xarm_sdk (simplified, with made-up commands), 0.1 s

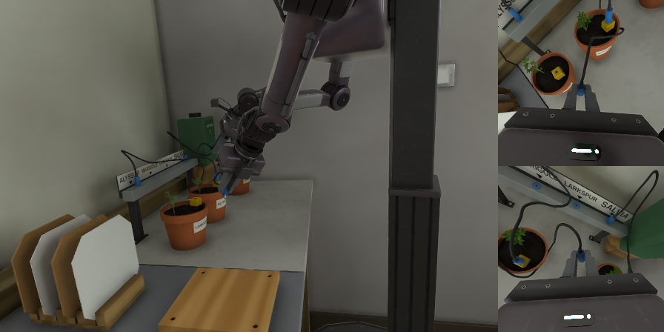R 505 2 1005, 64 10 -76, 54 -76 36, 14. L 321 238 945, 61 -13 -78, -52 -81 -27, 14. Base. Camera -110 897 1165, 47 -86 -21, -88 -46 -8
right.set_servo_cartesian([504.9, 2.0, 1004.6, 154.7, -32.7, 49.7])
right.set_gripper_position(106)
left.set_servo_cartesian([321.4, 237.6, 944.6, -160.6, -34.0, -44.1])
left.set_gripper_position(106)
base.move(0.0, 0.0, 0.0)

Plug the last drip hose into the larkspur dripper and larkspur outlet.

right.set_servo_cartesian([537.0, 25.9, 1012.0, 156.4, -41.5, 45.9])
right.set_gripper_position(4)
left.set_servo_cartesian([341.1, 245.5, 959.8, -161.9, -42.0, -39.3])
left.set_gripper_position(3)
base.move(-0.1, 0.0, 0.0)
